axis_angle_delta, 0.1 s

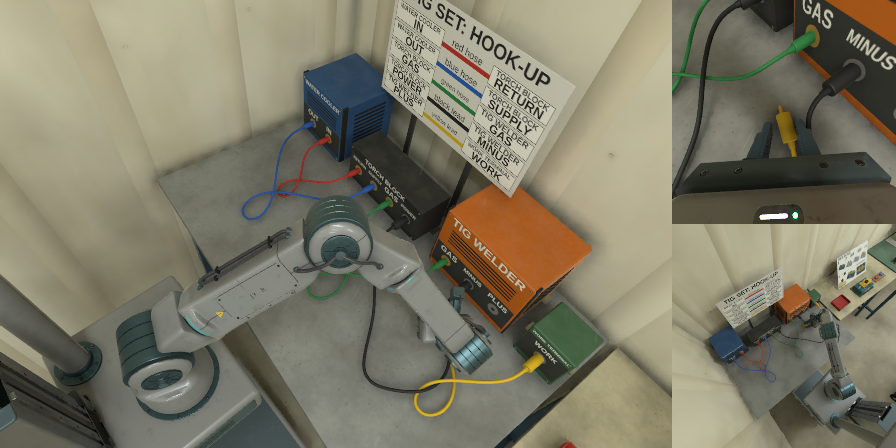R 575 -238 885, 39 51 -76, 79 -61 -1, 33. Base. Camera 80 -389 1852, 41 41 -81, 75 -66 5

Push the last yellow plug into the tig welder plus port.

position: 0.0 0.0 -0.7; rotation: -0.61 0.80 -0.01 0.1; gripper: 3.4
